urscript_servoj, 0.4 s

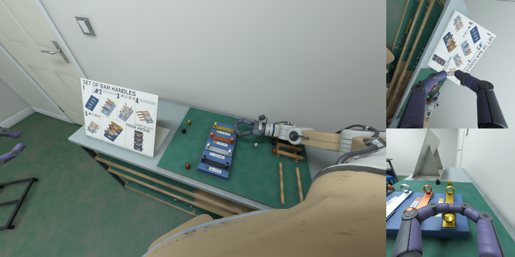R joints 13 61 -49 60 7 56 145, 432 -428 881, 70 68 -20, 70 -72 0, 0, tips 0 -9 128, 0 3 128. L joints 120 71 -108 119 -46 6 -47, 462 273 1130, 55 -51 -67, 77 0 64, 14, tips 0 16 146, 0 -15 147. Torso joints 545. Base. Head -26 49. Camera 87 -33 1412, 59 -29 -75, -44 -90 0
servoj([0.2205, 1.0672, -0.8472, 1.0401, 0.1276, 0.9806, 2.5252]) # right
rq_move(255) # right
set_thumb([0.000, -0.009, 0.128]) # right
set_index([0.000, 0.003, 0.128]) # right
servoj([2.1028, 1.2363, -1.8823, 2.0733, -0.8046, 0.1124, -0.8120]) # left
rq_move(227) # left
set_thumb([0.000, 0.016, 0.146]) # left
set_index([0.000, -0.015, 0.147]) # left
set_torso([0.545])
set_base([0.000, 0.000, 0.0000])
set_head([-0.4517, 0.8499])

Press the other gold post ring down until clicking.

servoj([0.2057, 1.0844, -0.8371, 1.0714, 0.1254, 0.9619, 2.5336]) # right
set_thumb([0.000, -0.007, 0.125]) # right
set_index([0.000, -0.001, 0.123]) # right
servoj([2.1039, 1.2348, -1.8817, 2.0720, -0.8058, 0.1135, -0.8110]) # left
set_base([0.000, 0.000, -0.0001])
